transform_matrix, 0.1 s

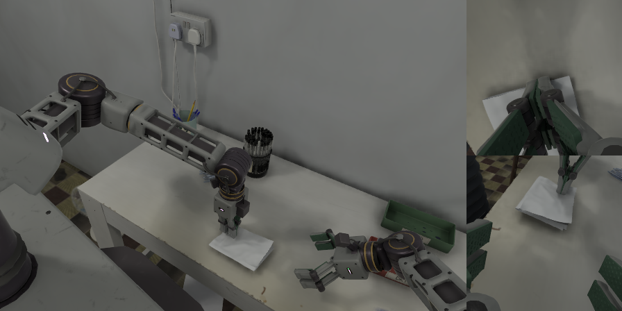R 523 -152 68, -19 77 -61, 98 20 -6, 112. L 495 73 25, -1 1 -100, 100 6 -1, 0. Camera 30 -288 770, 61 47 -63, 63 -77 4
right matrix: -0.071 0.979 -0.192 0.523 0.605 0.195 0.772 -0.152 0.793 -0.062 -0.606 0.068; gripper: 0.112
left matrix: -0.060 0.998 -0.007 0.495 0.998 0.060 0.012 0.073 0.013 -0.006 -1.000 0.025; gripper: 0.000

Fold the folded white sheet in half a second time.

right matrix: -0.070 0.979 -0.192 0.523 0.605 0.195 0.772 -0.152 0.793 -0.062 -0.606 0.068
left matrix: -0.060 0.998 -0.005 0.496 0.998 0.060 0.011 0.073 0.012 -0.005 -1.000 0.015
